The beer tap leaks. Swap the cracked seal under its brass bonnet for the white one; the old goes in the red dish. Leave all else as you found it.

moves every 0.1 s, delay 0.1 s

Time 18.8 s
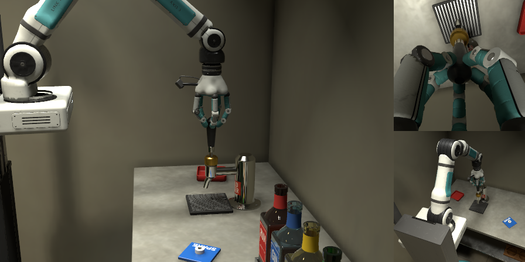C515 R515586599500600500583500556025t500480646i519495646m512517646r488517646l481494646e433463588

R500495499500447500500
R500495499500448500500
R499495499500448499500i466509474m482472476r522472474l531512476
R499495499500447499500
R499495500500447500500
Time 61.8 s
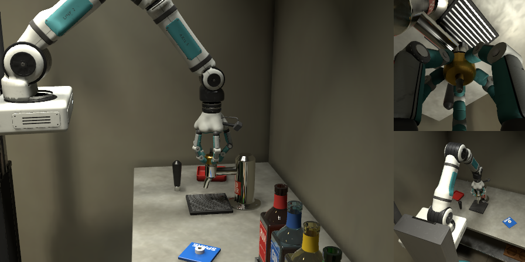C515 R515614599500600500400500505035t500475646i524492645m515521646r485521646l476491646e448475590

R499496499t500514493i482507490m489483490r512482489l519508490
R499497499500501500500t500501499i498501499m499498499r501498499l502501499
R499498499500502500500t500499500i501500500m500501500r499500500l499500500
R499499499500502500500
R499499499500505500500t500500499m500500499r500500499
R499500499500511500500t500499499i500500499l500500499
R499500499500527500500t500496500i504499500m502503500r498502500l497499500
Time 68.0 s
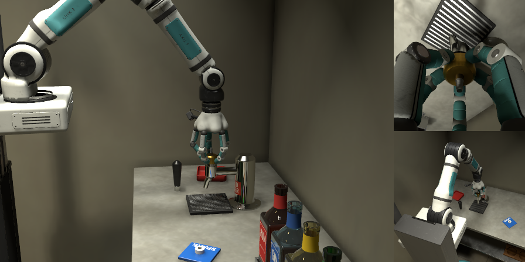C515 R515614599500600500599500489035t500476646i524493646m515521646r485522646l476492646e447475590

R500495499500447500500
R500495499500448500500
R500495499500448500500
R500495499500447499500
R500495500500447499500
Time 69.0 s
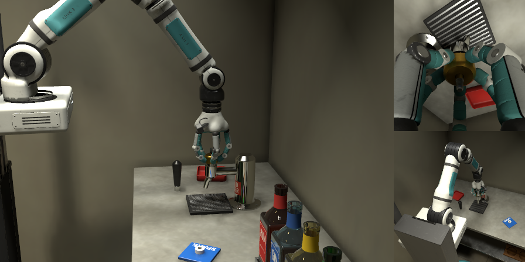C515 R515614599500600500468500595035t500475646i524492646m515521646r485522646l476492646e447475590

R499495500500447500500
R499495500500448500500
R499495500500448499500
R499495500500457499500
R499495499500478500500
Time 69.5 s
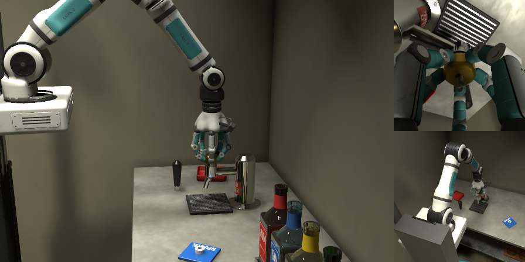C515 R515614599500600500403500524035t500475646i524492646m515521646r485522646l476492646e447475590

hold
hold
R499496499t500521488i472508482m483475482r517475482l527512482
R499497500500501500500t500508497i488503495m493490495r507489495l511505495
R499498500500502500500t500499500i500500501m500500501r500500501l500500501
R499499499501502500500i500500499m500501500r499500500l499500500
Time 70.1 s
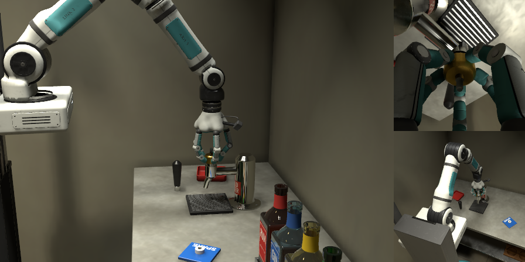C515 R515614599500600500400500505036t500475647i525492647m515521647r485522647l476492646e447475590

R499499499501505500500t500500499i500500499r499500499
R499500499500510500500t500500499i500500499m500500499l500500499
R498500499500526500500t500498499i502499499m501501499r499501499l498499499
R498500499500543500500t500493500i506498500m503505499r496504499l494498499
R499499499500550500500t500493500i505498500m503505499l494498500
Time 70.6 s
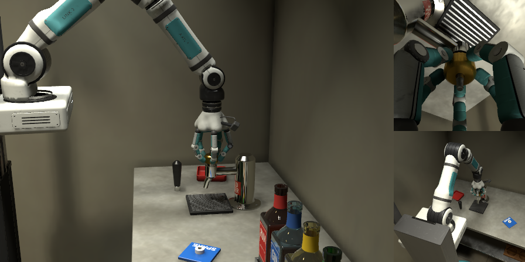C515 R515613599500600500404500527041t500472646i527491646m517523647r483524647l473492646e447475590

R499499500500550500500t500496500m502503500r498502500l496498500
R499499500500550500500t500499500
R499499499500551500500
R499499499500551500500
R499499499500551500500
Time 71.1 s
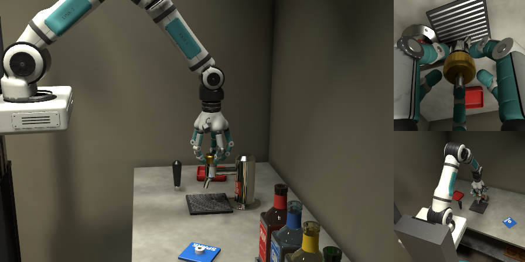C515 R515614599500600500467500594051t500466646i532490646m520527646r480527646l468489646e447475590

R499499499501551500500
R499499499501550500500
R499499499500550500500
R499499499500551500500
R500499499500551500500
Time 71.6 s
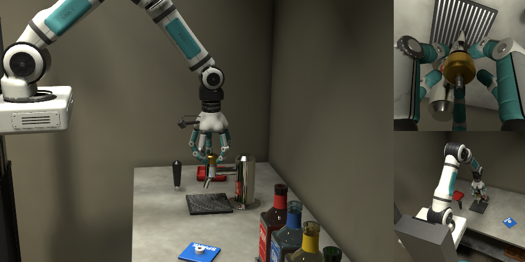C515 R515614599500600500559500581051t500466646i532490646m520527646r481527646l468489646e447475590

R500499499500547500500
R499499499501529500500
R499499499501510500500
R499499499
hold
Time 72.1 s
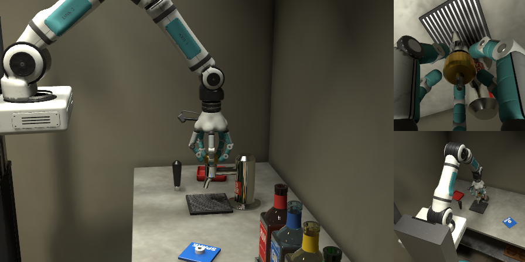C515 R515613599500600500596500528051t500466646i532490646m520527646r481527646l468489646e447475590

Rt500501500i499500500m499499500r500499500l501500500
R499499500500499500500t500504500i496501500m497496500r502497500l504501500
hold
R499499499500499500500t500504500i496502500m497496500r502497500l504502500
R499499499500498500500t500504500i495502500m497496500r502497500l504502500
R499499499500498500500t500504500m497496500r502497500l504501500
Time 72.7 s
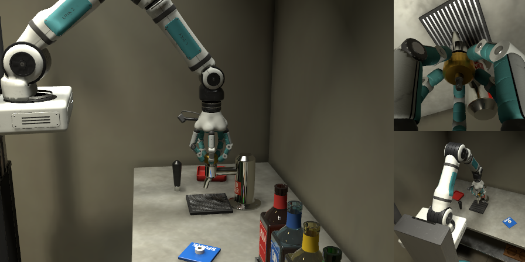C515 R515614599500600500596500529042t500471646i528491647m517523647r483524646l472491646e447475590

R499499499500497500500t500502500i495501500m499498500r503497500l504501500
R500499499500491500500t500504498i494502497m496495497r503496498l505502498
R500499499500483500500t500514493i481506489m488483489r512484490l518506490
R499499499500468500500t500523488i469510480m481473480r519475481l530510481
R499497499500455499500t500525486i466510477m479471477r521473478l532511478
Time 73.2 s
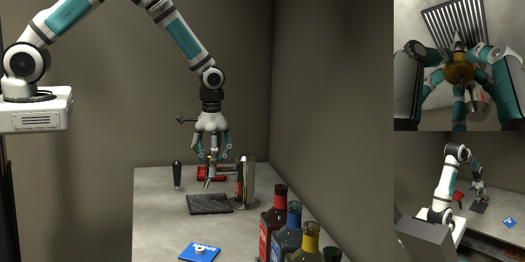C515 R515614599500600500587500549036t500473646i524493646m515521646r484521646l475492646e448475590

R499496499500449499500
R500495499500448500500
R500495499500448500500m480471477
R500495499500448499500
R500495499500447499500
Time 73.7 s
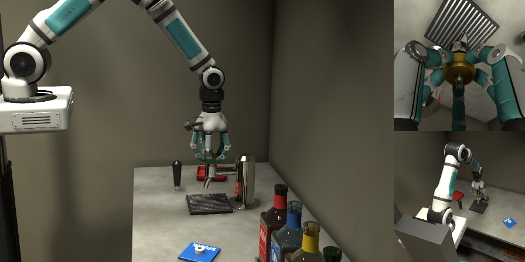C515 R515614599500600500509500600035t500474646i524494646m514521646r484520645l476491645e447475590

R500495499500447500500
R499498499500448500500i467508478r522475479l531512479
R499500499500448500500
R499499500500448500500
R498499500500448500500
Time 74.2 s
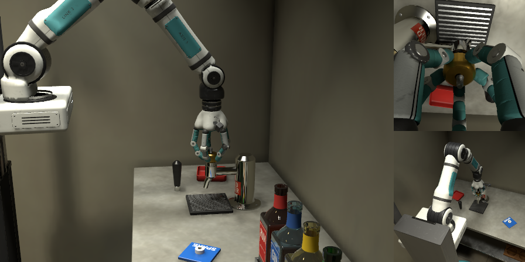C515 R515613599500600500421500561035t500474646i524493646m515520646r484521645l476492645e447474590

R498499499500450500500
R499499499500466500500
R500499499500487500500
Rt500523487i468508479m480473479r520475480l530510481
Rt500517491i475505486m484480486r516481487l522507487
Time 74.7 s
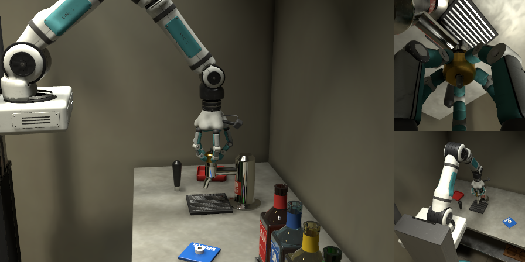C515 R515613599500600500400500505035t500474646i524493646m515520646r485521645l476493645e447475590

R498498499i476505486r516482487
R498490499
R499479499
R498469498t500518491i474507485m483479485r517480486l524508487
R496464497t500519489i472507483m482477483r518479484l526508484
R486473490t500522488i469508481m480475481r519476482l529509482
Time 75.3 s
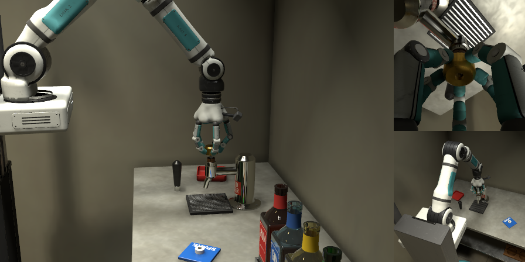C515 R515605599500600500400500505036t500474646i524492646m516520646r485521645l475493645e443470589

R474486481t500524486i467509478m478473478r521474479l532510479
R464504474500502500500i467509477m478473477
R458520470500505500500
R460534470500507500500
R465542474500507500500
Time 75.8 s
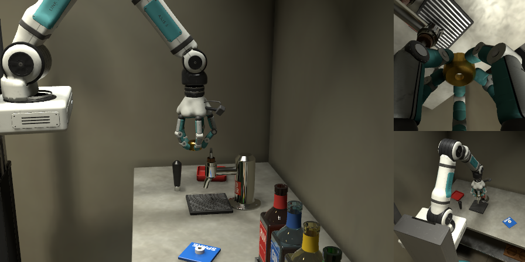C515 R500602589500600500400500509035t500474646i524492646m515520646r485521645l476493645e433462584

R470548479500508500500
R475552482500509500500
R482554487500508500500
R487554491500507500500
R492548495499506500500
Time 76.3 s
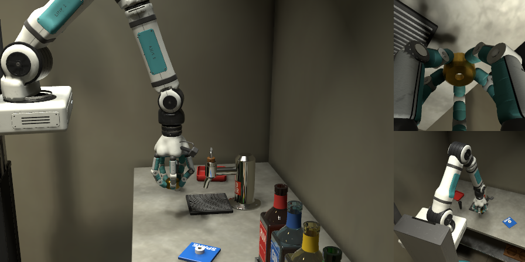C515 R485629578500600501403500524035t500474645i524492646m515520646r485521645l476493645e446473579

R496540497
R498529499
R498519500
R500509500
hold
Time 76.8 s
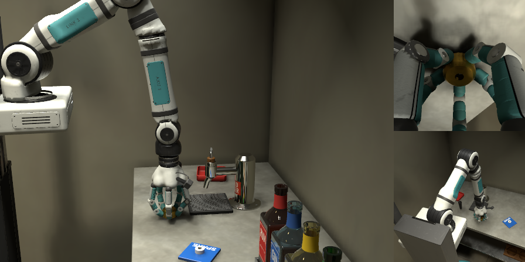C515 R483650577500600500404500529035t500474645i524492646m515520646r485521645l476493645e458488578

hold
hold
R499499500501501500500t500515492i479506488m485483488r514483489l520506489
R499499500501502500500t500503499i496501499m497497499r503497499l504501499
Rt500499500i500499500m501500500r500501500l499500500
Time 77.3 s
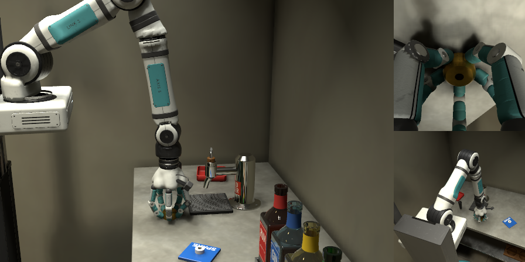C515 R483651577500600500405500530036t500474646i524493646m515521646r484521646l475492645e459489578

R499500499i500499500
Rt500500499i500500499m500500499r500500499
R499498499t500500499i500500499r500500499l500500499
R499488500t500499500i501500500m500501500r500501500l499500500
R500476500500501500500
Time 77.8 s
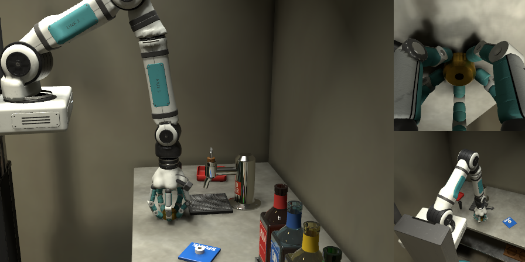C515 R483650576500600500405500531041t500472645i526492646m517522646r483523646l473492646e459489577

R501460501500505500500
R503447502500509500500i502499500m501502500r499500500l499499500
R507441505500515500500t500499500r499501500
R513441509500521500500l498499500
R520443514500524500500t500498501r499501501l499499501
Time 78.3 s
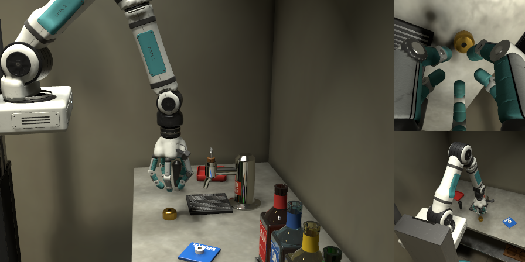C515 R486624578501600500412500548043t500471646i528491646m518524646r483524646l472491646e444471579

R526446519500524501500l499499501
R533452523500524501500
R538460526500524500500i501500500
R540473528501524500500
R538486527501524500500
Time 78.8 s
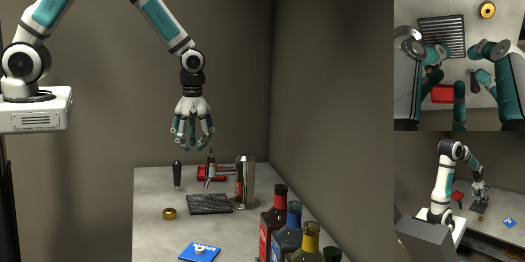C515 R503598590500600500443501582046t500469647i529491646m518524646r482525647l471490647e432462585

R529504521500524500500
R519519514500522500500
R509530506501515499500
R502534501501508499500
R499528498
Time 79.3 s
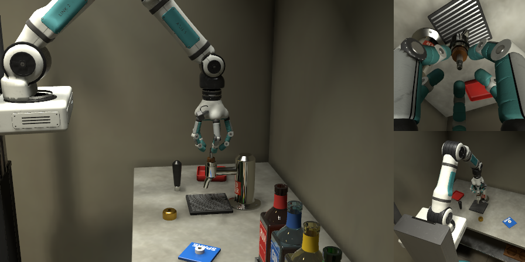C515 R515607599500600500477500597046t500469647i529491646m518524646r482525647l471490647e443470589

R499518498
R499508499
hold
hold
R499499499500501500500t500502500i499500501r501498500l502501500
Rt500505500i496501501m497497501r503496500l505502500
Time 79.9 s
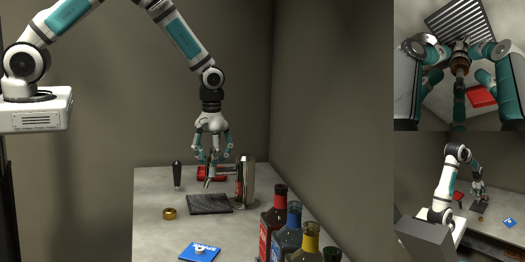C515 R515614599500600500478500598046t500469647i530491646m518524646r482525647l471490647e447475590

Rt500505500i496501500r503496500
Rt500505500i494502500m497496500r503496500l505502500
Rt500505500i494502500m497495500r503496500l505502500
R499499500500501500500t500505500i495502500m497495500r503496500l505502500
Rt500505500i494502500m497495500r503495500l505502500
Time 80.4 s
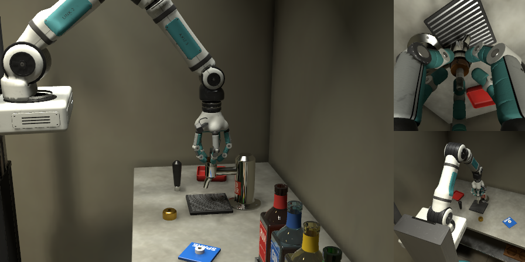C515 R515614599500600500479500598033t500476647i524492647m515520647r485520647l477493647e447475590

R499500499t500505500i494502500m496495500r504495500l505502500
Rt500505500i494502500m496495500r504495500l506501500
R499499499i494502499m498497499r504495499l506501499
Rt500503499i496501498m497496498r503497498l504501498
Rt500507496i490503494m493491494r506492494l509503494
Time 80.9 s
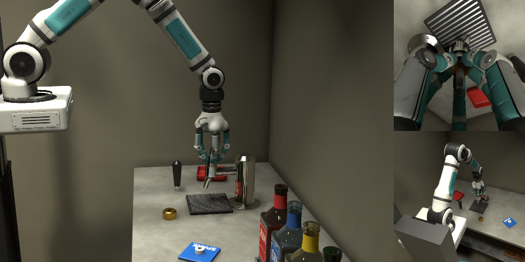C515 R515614599500600500480500598021t500482648i517495648m511516648r489515648l483494648e447475590

Rt500511494i485505491m490486491r509488491l514505491
Rt500512493i484505490m490485490r510487490l515506491
R499499499t500511494r509487491
R499497499
R499488499l514506492
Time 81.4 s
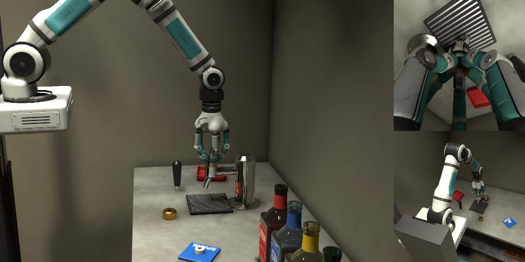C515 R515614599500600500480500598019t500483647i516495647m511515647r490514646l484495646e447475590

R499478499
R499467500
R499461502
R499468512
R500481525
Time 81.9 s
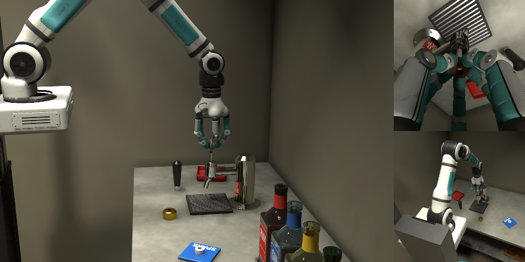C515 R515600600500600500480500598019t500483647i516495647m511515647r490514646l484495646e440468589

R501498539
R502512550
R501523553
R501528552
R500531550501499500500
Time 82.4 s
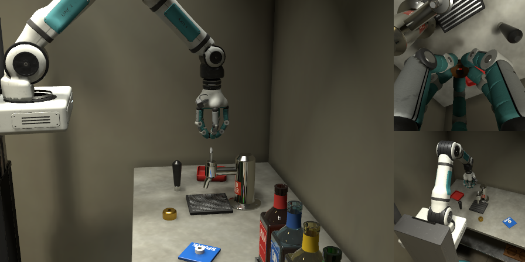C515 R516601622500600499480500598019t500483647i516495647m511515647r490514646l484495646e442472599

R500533549
R501536547m491485490l513507492
R501538545
R501539542501499499500
R501539537
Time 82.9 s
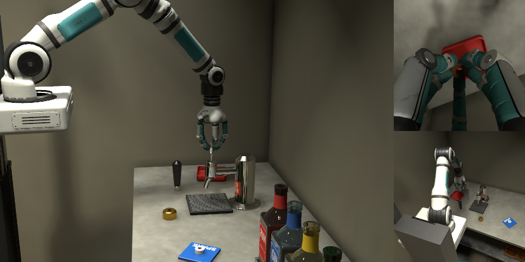C515 R517621650499600500479500598019t500483647i516495647m511515647r490514646l484495646e451489616

R500535528
R500530519
R500523510
R499516503
R499507499
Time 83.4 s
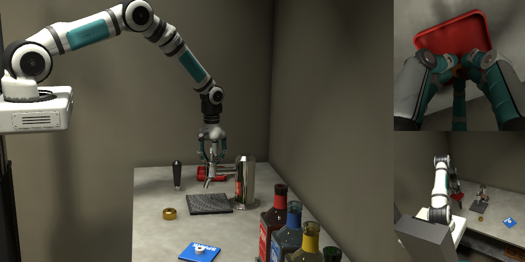C515 R518640664500600500478500598019t500483647i516495647m511515647r490514646l484495646e455506625

hold
hold
R500499499
hold
R500504498
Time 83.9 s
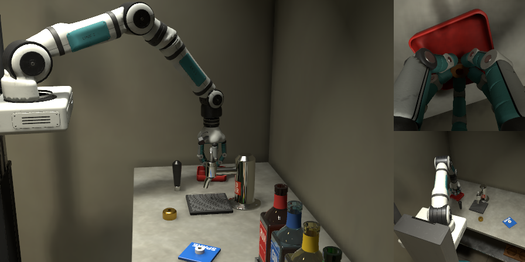C515 R518642664500600500478500598019t500483647i516495647m511515647r490514646l484495646e456508625

R500512497
R500518497
R499517497
R499510498
R499503499
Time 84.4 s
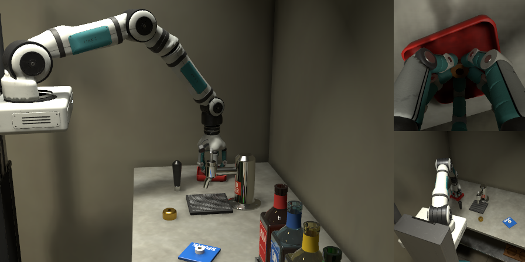C515 R518650663500600500478500598019t500483647i516495647m511515647r490514646l484495646e457513626

hold
hold
R499500499499501500500t500506497i492502496m495492496r504494497l507504497
Rt500501500i499500500m500499500r500499500l501500500
Rt500499500i501500500m500501500r500501500l499500500
R499500499m501501500
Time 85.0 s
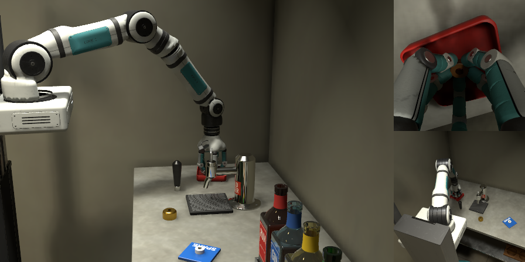C515 R518650663500600500479501598020t500482647i517494647m511515647r489514647l483494647e457514626

R499500499t500499499i501500499r500501499l499500499
R499498499m501501499r499501499
R499489499t500495500i505499500m503504500r497504500l495499500
R499477498t500492500i508497500m505508500r495506500l492498500
R499462497m505506500r495506500
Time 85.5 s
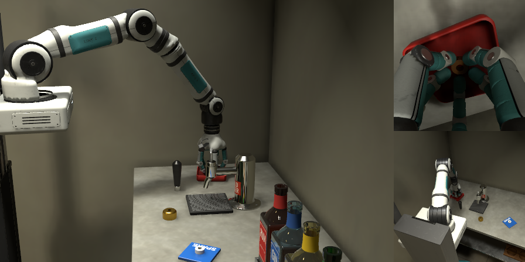C515 R518647664500600499479501598028t500478647i521494647m513518647r487517646l480494646e457513626

R499450495500501500500m503504500r497504500l495498500
R499444489m501501500
R498443481500502500500
R497446473500504500500
R496450465500505501500
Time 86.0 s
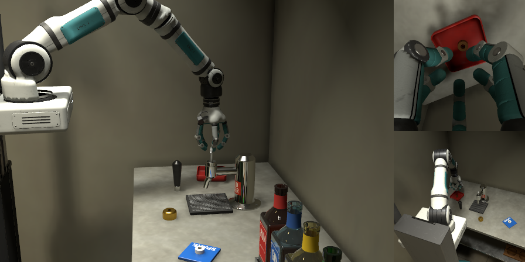C515 R518619657501600500481500598040t500472647i526491647m517523647r484522646l473491646e451492620

R496457457500505501500
R496463452500504501500
R496470448500504500500
R495476445500505500500
R495482442499505501500
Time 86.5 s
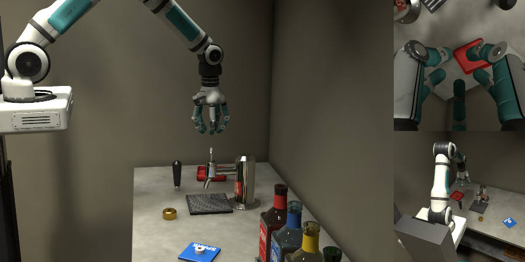C515 R516599632501600501490500600040t500472647i526491647m517523647r484522646l473491646e442473605

R495486440499505501500
R495491440500505500500
R494495440500505500500
R494500439499505500500
R495503439499505500500
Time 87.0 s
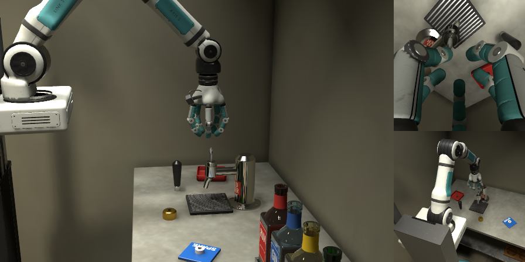C515 R512594600500600501500499600040t500472647i526491647m517523647r484522646l473491646e436465590

R495507440499505500500
R495509440499505500500
R494513441499504500500
R494516442500504500500
R495519443500505500500
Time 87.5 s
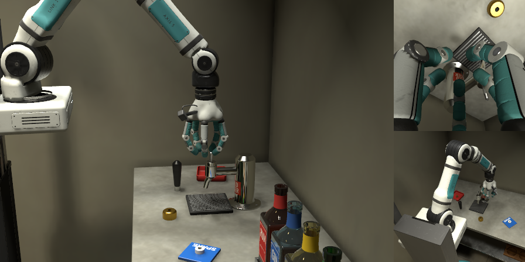C515 R509599567500600500509500600040t500472647i526491647m517523647r484522646l473491646e436465577

R496522444499505500500
R495526447499505500500
R495530449499505499500
R495534452499505499500
R496538456499504500500
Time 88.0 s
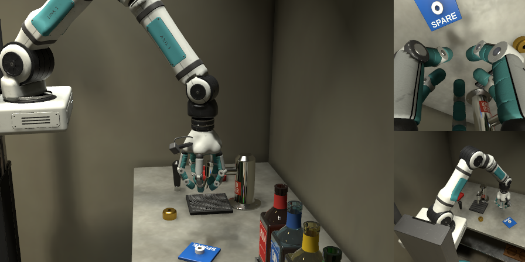C515 R507614537500600500518500598040t500472647i526491647m517523647r484522646l473491646e443473561

R496543464
R496545472
R497540482499501499500
R498534491
R499525496
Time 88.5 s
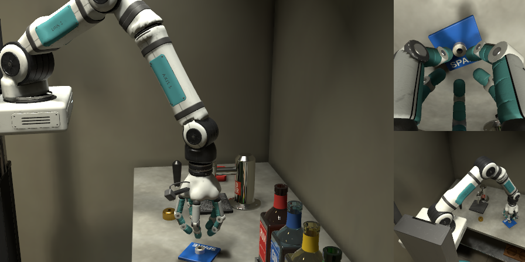C515 R506637521500600500522500598040t500472647i526491647m517523647r484522646l473491646e452490548

R499516499
R499507501
R499501501500500500500
hold
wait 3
R499499502
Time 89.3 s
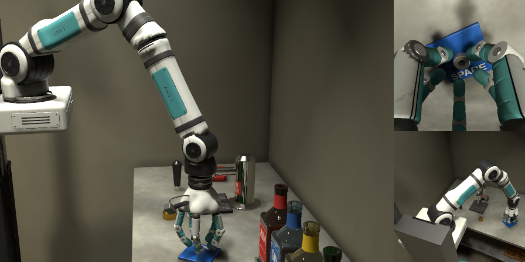C515 R505644520500600500522500598040t500472647i526491647m517523647r484522646l473491646e455496546

hold
hold
hold
R499500501
R499501503
R499503503
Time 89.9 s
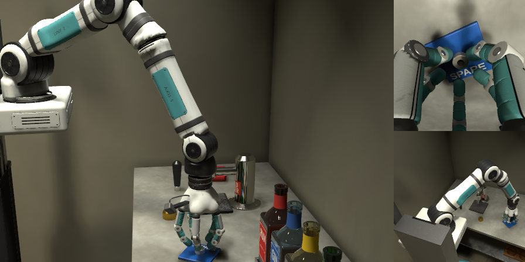C515 R505644521500600500522500598040t500472647i526491647m517523647r484522646l473491646e455496546

R499504501
R499504500
R499504500
R499504500
R499504500
